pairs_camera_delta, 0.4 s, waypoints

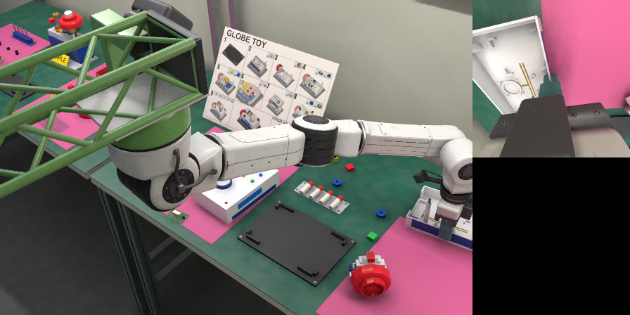R 505 181 1349, 7 77 63, -55 56 -62, 2. Base. Camera 1068, -8 -77 -64

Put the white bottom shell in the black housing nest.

position x=-24 y=-18 z=-16 rotation rx=+0.0 ry=+0.4 rz=+0.3 grip=-2 | base forward=+0 left=+0 turn_left=+0.0
